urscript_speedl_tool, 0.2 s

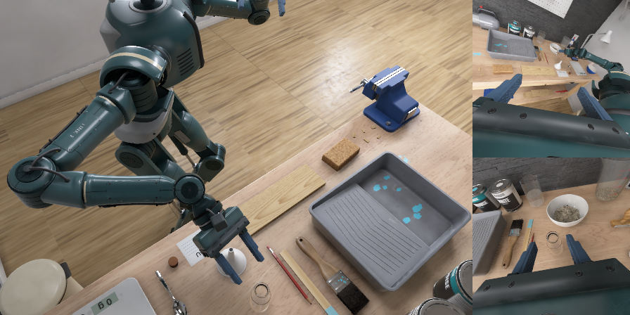R 23 727 275, 58 58 -58, -70 -1 -71, 58. L 70 504 921, 7 40 -91, -96 -23 -18, 110. Camera 871, 0 79 62, 100 0 0

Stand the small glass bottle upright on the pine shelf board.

speedl(in_tool([-0.009, 0.000, 0.050, 0.00, 0.00, 0.00]), a=5) # right
rq_move(121) # right
speedl(in_tool([0.000, 0.000, 0.000, 0.00, 0.00, 0.00]), a=5) # left
rq_move(0) # left
